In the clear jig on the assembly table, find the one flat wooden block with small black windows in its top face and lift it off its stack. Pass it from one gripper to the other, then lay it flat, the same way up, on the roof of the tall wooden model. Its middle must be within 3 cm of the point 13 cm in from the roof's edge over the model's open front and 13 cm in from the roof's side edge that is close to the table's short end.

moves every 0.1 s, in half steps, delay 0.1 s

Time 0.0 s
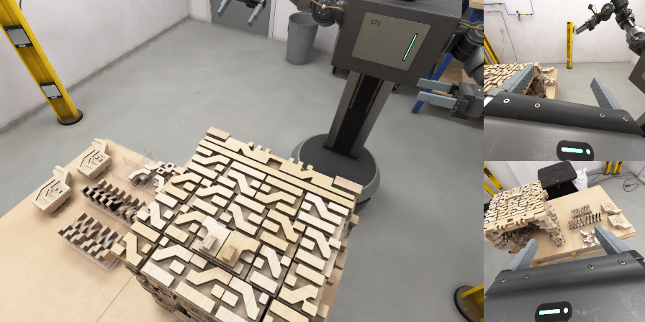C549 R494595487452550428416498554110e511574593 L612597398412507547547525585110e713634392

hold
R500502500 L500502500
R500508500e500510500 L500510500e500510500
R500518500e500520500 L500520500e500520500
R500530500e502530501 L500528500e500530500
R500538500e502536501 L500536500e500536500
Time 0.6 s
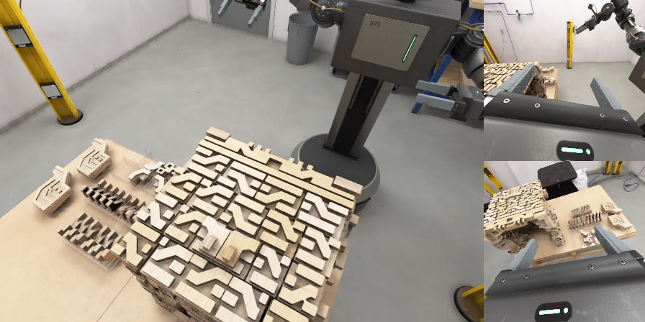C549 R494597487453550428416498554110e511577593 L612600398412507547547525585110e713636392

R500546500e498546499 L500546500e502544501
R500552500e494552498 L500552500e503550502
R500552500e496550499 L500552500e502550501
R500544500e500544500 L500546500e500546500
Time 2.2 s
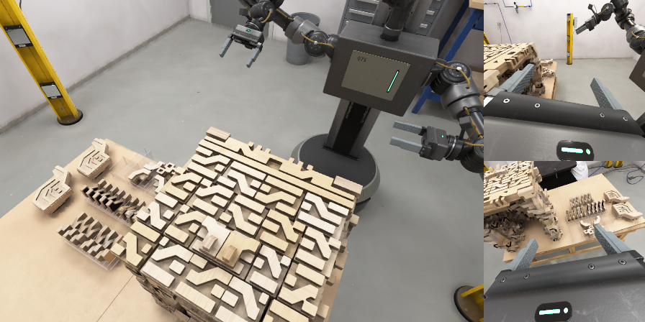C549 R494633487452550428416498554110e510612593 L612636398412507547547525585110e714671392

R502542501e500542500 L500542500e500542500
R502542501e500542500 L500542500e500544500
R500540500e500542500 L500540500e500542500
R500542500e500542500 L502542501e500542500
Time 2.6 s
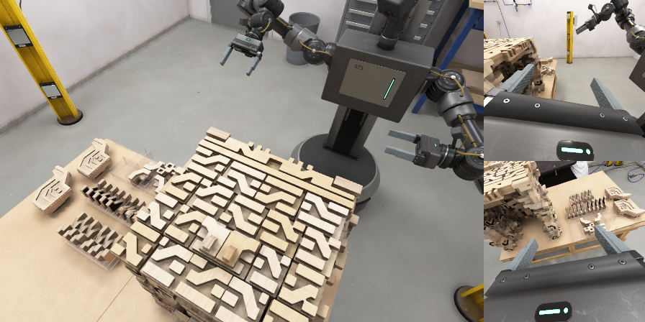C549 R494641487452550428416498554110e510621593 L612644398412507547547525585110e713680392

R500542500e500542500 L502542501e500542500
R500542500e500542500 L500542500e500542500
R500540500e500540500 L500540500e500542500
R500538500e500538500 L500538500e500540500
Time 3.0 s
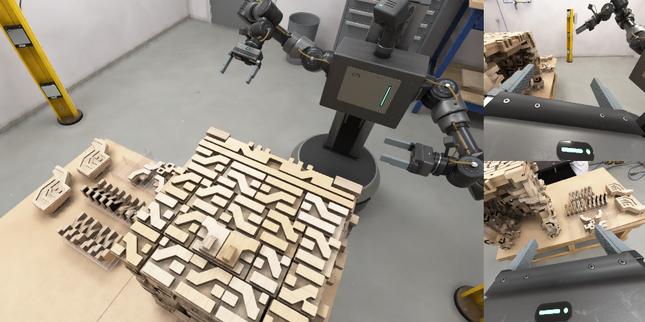C549 R494650487452550428416498554110e510630593 L612653398412507547547525585110e714689392

R500534500e503534500 L500534500e498536499
R500526500e506528502 L500526500e497530498
R500514500e506516502 L500516500e497520498
hold
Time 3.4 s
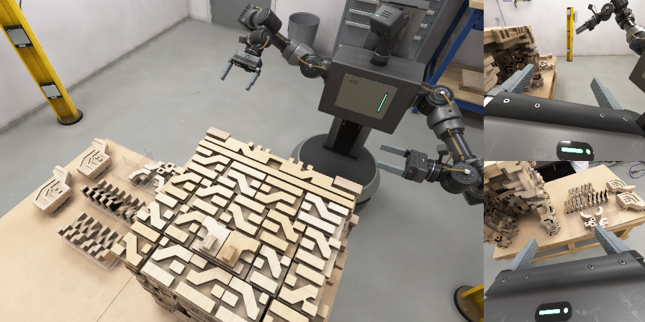C549 R494657487453550428416498554110e511637593 L612660398412507547547525585110e713696392

hold
R502502501
hold
hold
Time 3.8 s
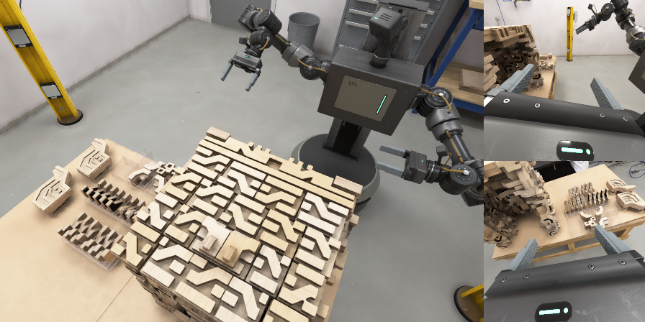C549 R494658487452550428416498554110e511637593 L612661398412507547547525585110e713697392

R486524500503500500500e496512502
R471550499505498496500e484538498
R457572499506498495500e475562497
R450584498509498494494e475566494
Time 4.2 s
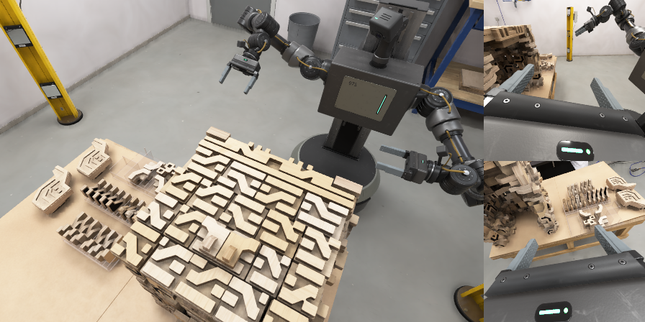C549 R492663487453552428416498554110e510641593 L612661398412507547547525585110e713697392

R445592498512498494500e479562495
R442592495512498494486e487544498
R439592493510498493500e491532496
R435590491510498493492e488526489
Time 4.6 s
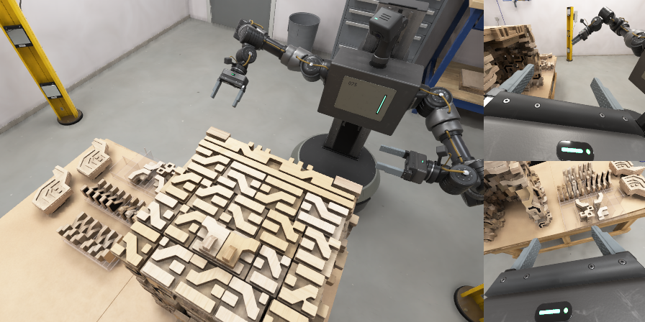C549 R481681486457559431414498552096e505653592 L612661398412507547547525585110e713697392

R433586487512498494500e482526477
R431582483511498495493e476536465
R429580479512498494500e471550457
R427576475510498493492
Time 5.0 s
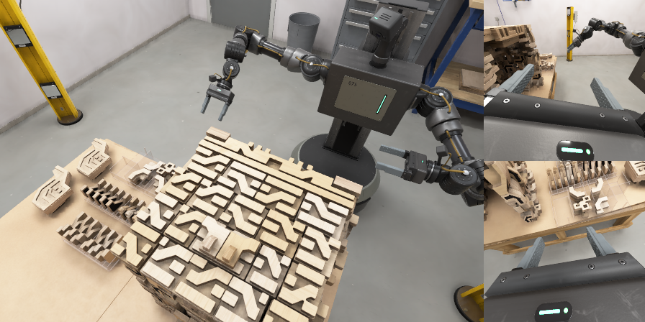C549 R467699483462566436413498550081e502660588 L612661398412507547547525585110e713697392

R424572473512498494500
R422568469511500495492
R421564466512500494500
R421560463510498493493
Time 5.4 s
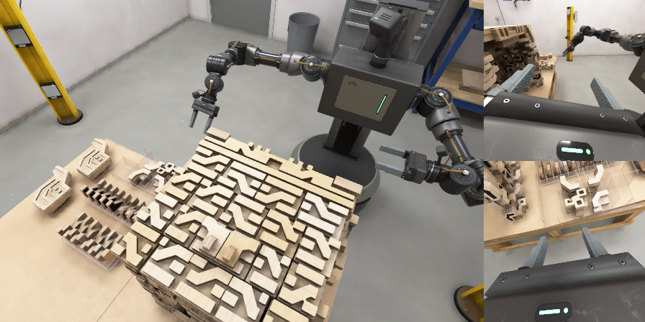C549 R451714477466573440412499548065e495674575 L612661398412507547547525585110e713697392

R426550462510498493500
R432544464509500494497
R440536467508500496500
R448530470507500497500
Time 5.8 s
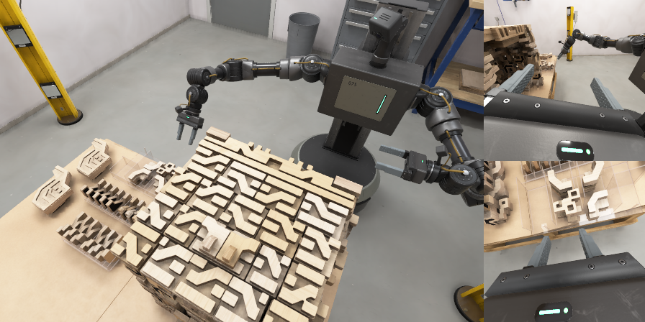C549 R436725470471579445411500546055e491684554 L612661398412507547547525585110e713697392

R456524476507500497500
R466518483
R480510490503500500500
hold
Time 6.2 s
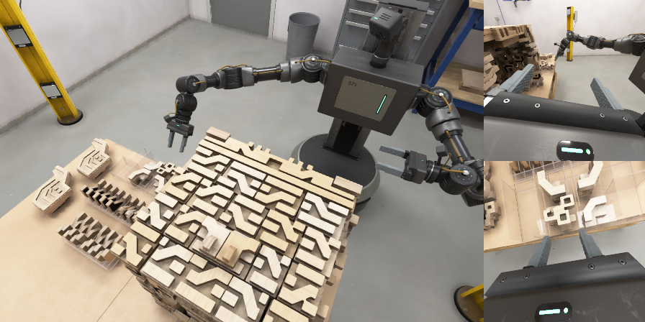C549 R426731464474582448411500545055e490683538 L612661398412507547547525585110e713697392

hold
hold
R498520489
R495540479
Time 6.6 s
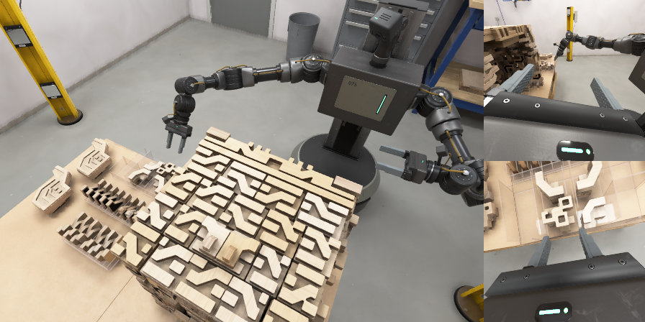C549 R426732464474582449411500545055e490683537 L612661398412507547547525585110e713697392

R494554471
R491550474500502500500
R492542477
R491534479
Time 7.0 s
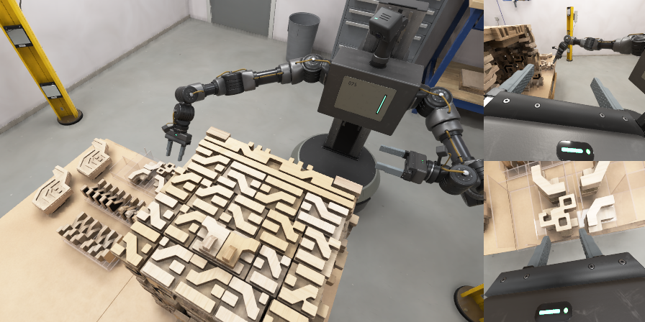C549 R424741459474582449411500546055e491686530 L612661398412507547547525585110e713697392

R491528481
R492520487
R496510492
hold
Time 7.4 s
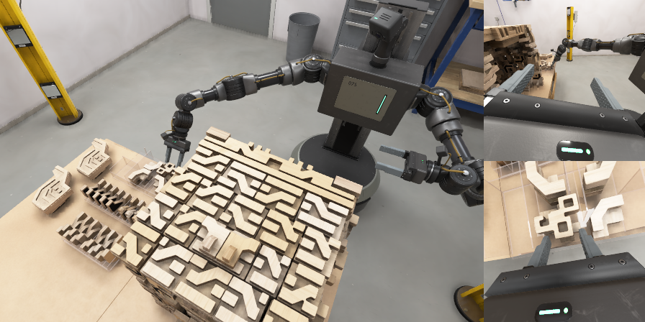C549 R423747455474582449411500546055e493686522 L612661398412507547547525585110e713697392

hold
R499500502500500500460
R500500500500500500460
R500500500500500500460
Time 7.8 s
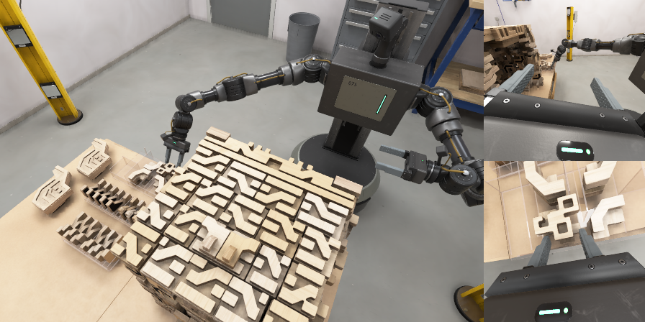C549 R422748455474582449411500546055e493686521 L612661398412507547547525585110e713697392

R500500500500500500460
R500498500500500500462
hold
hold
hold
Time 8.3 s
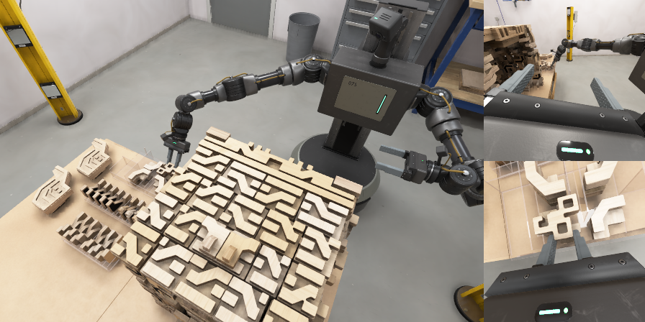C549 R422748455474582449411500546033e493686521 L612661398412507547547525585110e713697392

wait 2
R500498500 L500496500
R500490500e500492503 L500490500e500490500
R500478500e500480503 L502480501e502480501
R500468500e499470502 L502468501e502468501
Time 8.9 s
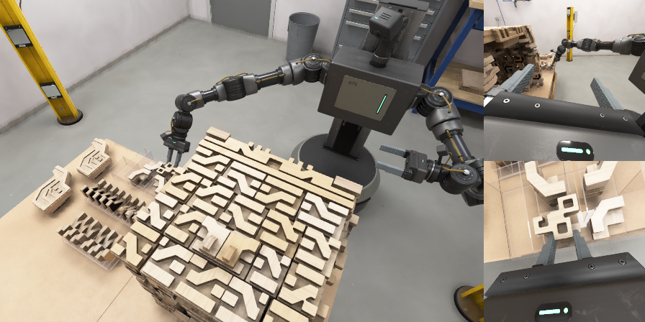C549 R422746455474582449411500546033e493685521 L612659398412507547547525585110e713697392

R500458500e499464502 L503460500e500462500
R500450500e499458504 L501452498e497454498
R500450500e499456504 L500452500e498454499
R502458501e499460502 L499458502e500458500
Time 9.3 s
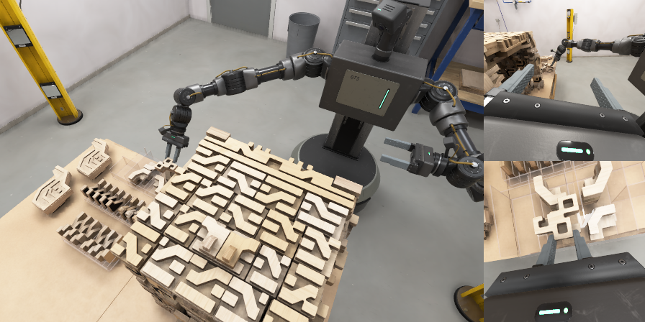C549 R422737455473582449411500546033e493678521 L612650398412507547547525585110e713689391

R502462501e500462500 L500462500e500462500
R500464500e500462500 L500462500e500462500
R500462500e500464500 L502462501e500464500
R500462500e500464500 L502464501e500464500
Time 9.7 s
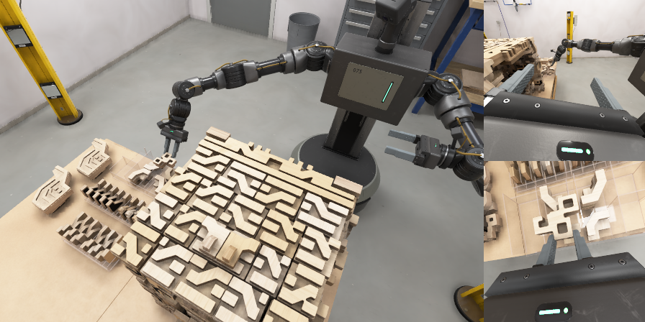C549 R422729455474582449411500546033e493669522 L612642398412507547547525585110e713680391

R500462500e500464500 L500462500e500462500
R500466500e500466500 L500466500e500464500
R500464500e502466501 L500464500e499466502
R500462500e502462501 L500462500e499464502
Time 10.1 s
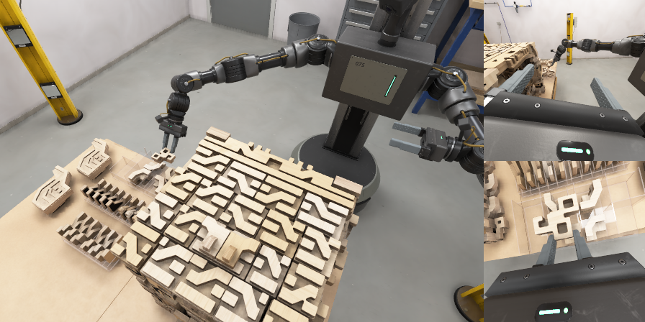C549 R422722455474582449411500546033e493662521 L612635398412507547547525585110e713673391

R500460500e500460500 L500460500e500460500
R500464500e500464500 L502466501e502464501
R500462500e500464503 L502464501e500464500
R500464500e500466503 L500464500e500464500
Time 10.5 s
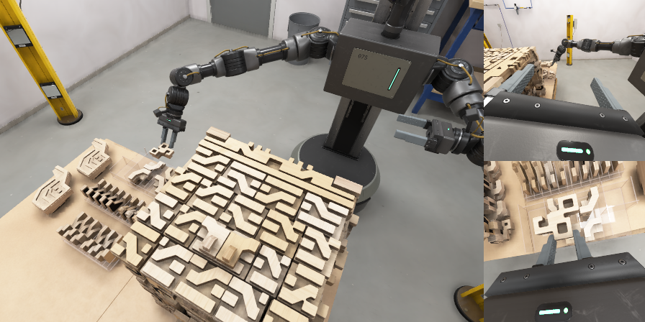C549 R422714455474582449411500546033e493654521 L612627398412507547547525585110e713665391

R500464500e499466502 L500464500e500464500
R500468500e500468500 L500468500e502468501
R500468500e500468500 L500470500e499468502
R502466501e502466501 L501466498e499466502
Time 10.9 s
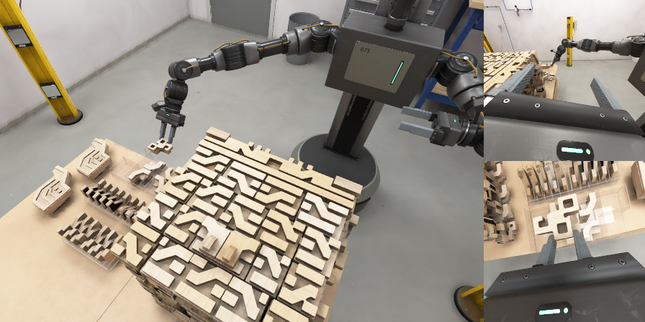C549 R422707455474582449411500546033e493647521 L612620398412507547547525585110e713658391

R500458500e502460501 L502458501e500460500
R500460500e500462500 L502460501e500462500
R500462500e500464500 L500464500e500464500
R500464500e500466503 L500466500e500464500
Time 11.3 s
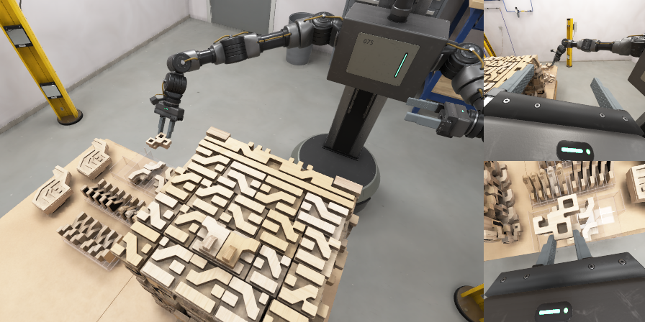C549 R422699455474582449411500546033e493639521 L612612398412507547547525585110e713650391

R500466500e500466500 L500468500e502466501
R500474500e501470498 L502474501e502472504
R501484498e501478498 L500484500e502480504
R500494500
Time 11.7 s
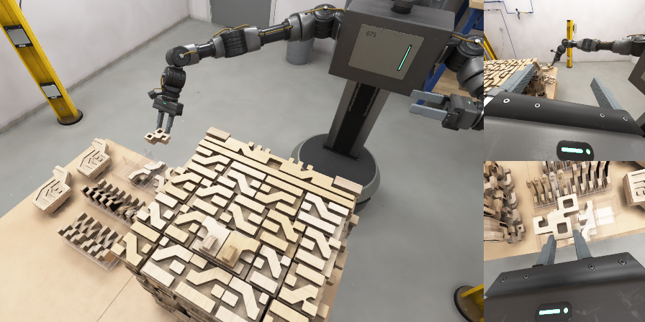C549 R422693455474582449411500546033e493632521 L612606398412507547547525585110e713643391

hold
hold
hold
hold
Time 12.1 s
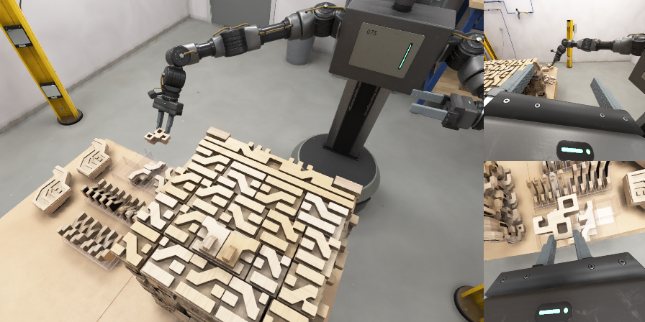C549 R422693455474582449411500546033e493631521 L612606398412507547547525585110e713642392

R530490497500492500500
R561482494500482500500
R590474495499472502500 L502498501
R607468495498466499500
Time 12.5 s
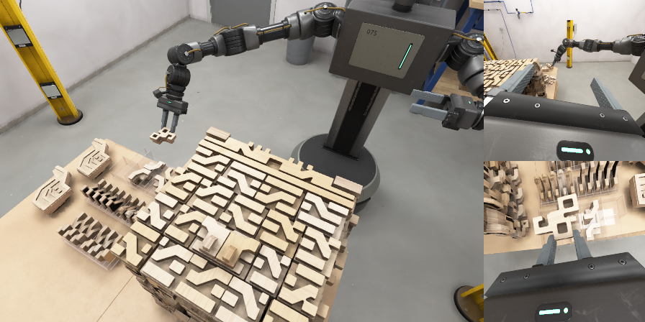C549 R430691454477582448408499539033e492634528 L612606398412507547547525585110e713642392

R617466490498464499500
R619466489501464498500
R618466486501462498500
R616466482500462497500e499488519 L497502500
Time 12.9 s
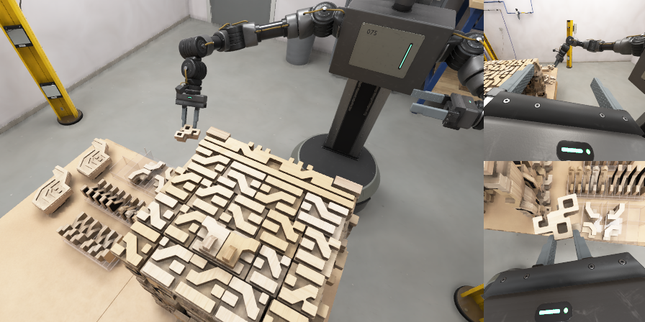C549 R454684452490582443401499515033e491636541 L612606398412507547547525585110e713642392

R617466480498462499500e495476514 L486514502499498494500
R617468478500462500500e495472504 L475528504498498486490
R616468475501462498500e494468491 L462542505497498480500
R616468472500460497500e494466481 L452550505496496478482
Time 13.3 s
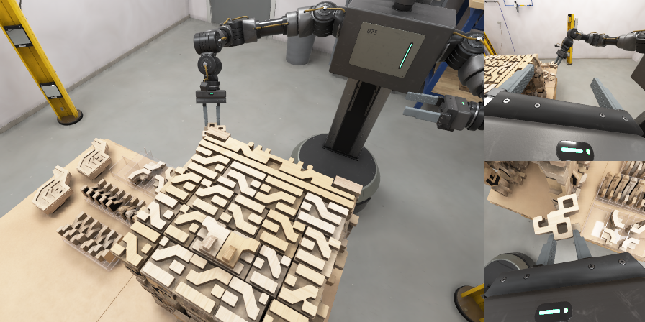C549 R477677448505582443401499489033e491632544 L609610399412513546548523585110e712641391

R615468469500460497500e494460471 L447558506497496473500
R614468468501460498500e498466462 L447558506497496473491
R612468464500460500500e499470450 L445560505495496472500e461468492
R611468461500462500500e502470442 L445560505495494472491e460464491
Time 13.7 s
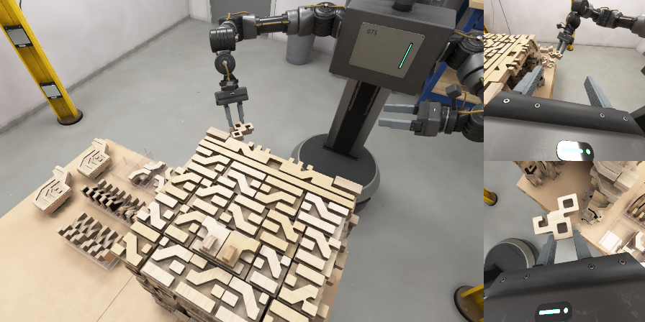C549 R501671441522582447408499461033e490625539 L597622400415530544550516585083e703638389

R609468460500462500500e505466435 L448558504495494472500e453468494
R609470457501460498500e511466427 L449558506497496473492e451470497
R607470453501460498500e516462418 L452554505496496475500e450470498
R603470453500462500500e520466416 L455548505496496478491e451470500
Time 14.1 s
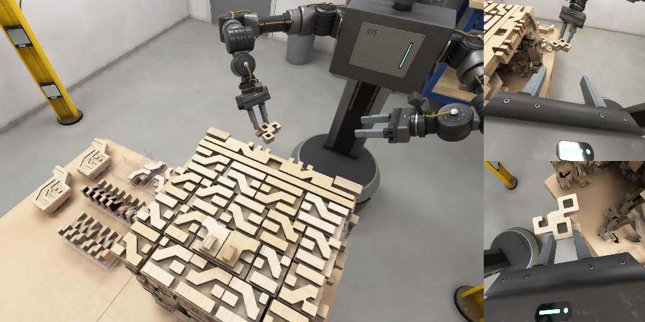C549 R524665433536582456422500437033e491619525 L586634401421547540549508587066e694631388

R596472455498464499500e526472418 L462542505497496480500e456474500
R589474458498466499500e529464422 L465540504497496480500e456476503
R580478461500470500500e530464430 L469534505497496483500e463472503
R568480467500474500500 L473530503498496486500e467474501
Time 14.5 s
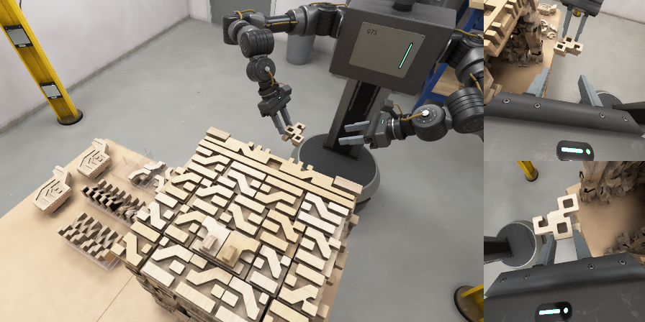C549 R543659423546582466441499419033e496612508 L578643402428559538548503588057e684626388

R557484475500478500500 L479524502498498489500e472478502
R544486480498484499500 L483518503497498490497
R527492487498490499500 L489512502499498494497
L497504500500500497497
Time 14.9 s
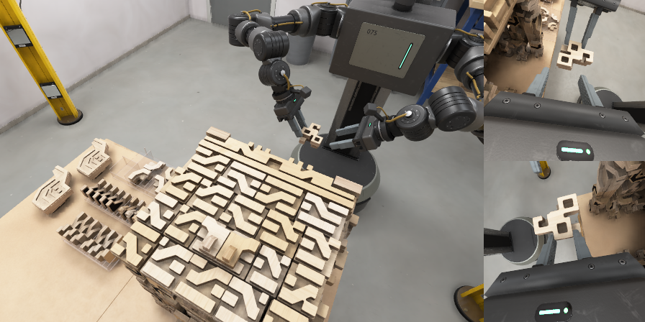C549 R554656418550582473453500412033e501607497 L573648402432565536547500588057e678621389

R500498500500500500500
hold
hold
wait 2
L487512508
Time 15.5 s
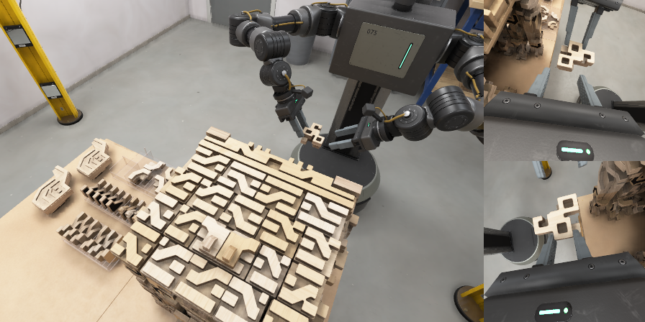C549 R554656418551582473453499412033e502607496 L573648402433565536547500588054e677621389

L475524514
L471528516
R500500500 L475524514
L481520513
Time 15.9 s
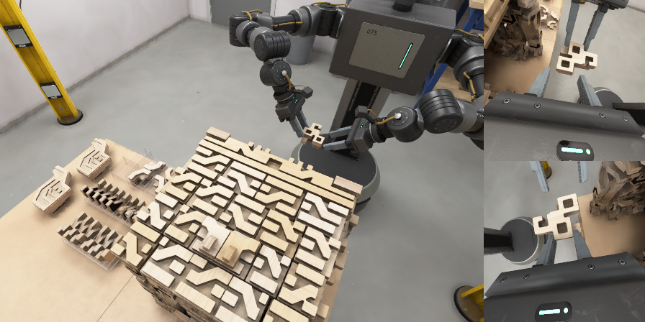C549 R554656418551582473453499412033e502607496 L569652404433565536547500588054e674623390

L486514510
L492508504
hold
L500498500499500502500
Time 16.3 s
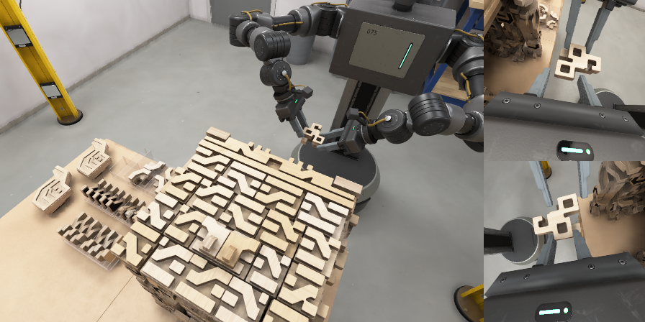C549 R554656418551582473453499412033e502607495 L566655406433565536547500588054e671625391

L500498500499500502460
L500498500500500500460
L500500500500500500460
L500500500500500500460
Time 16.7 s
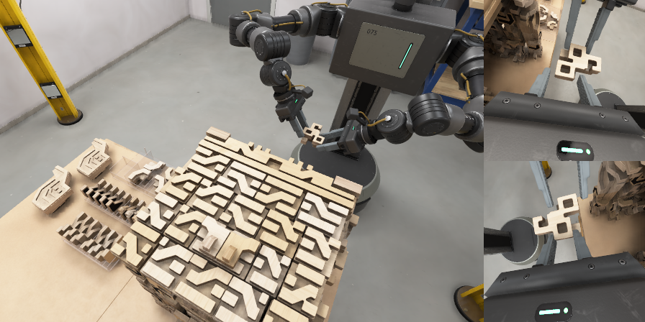C549 R554656418551582473453499412033e502607495 L566655406433565536547500588046e671625391

L502500501500500500466
hold
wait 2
R500500500500500500522
hold
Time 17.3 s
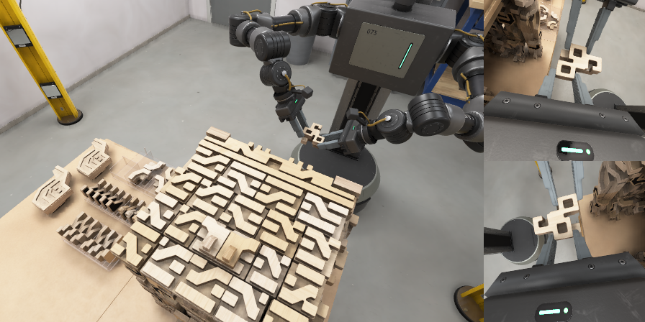C549 R554656418551582473454500411033e502607495 L566655406433565535547500588033e672625391

hold
hold
hold
hold
R492488504
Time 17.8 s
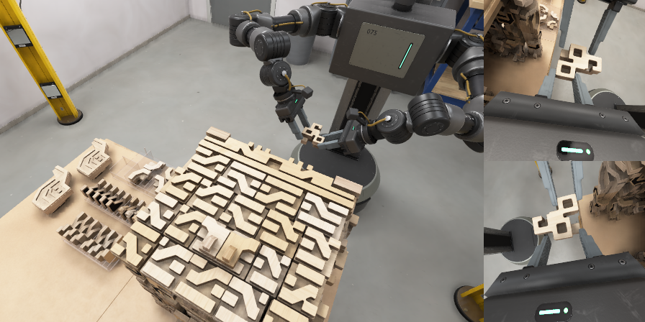C549 R554656418551582473454500411055e502607495 L566656406433565535547500588033e672625391

R479466512e494466518
R461452524e488454533 L498490499500496500500
R447452536e485454546 L498472496500488500500
R441464541e483462552 L497452488500480500500
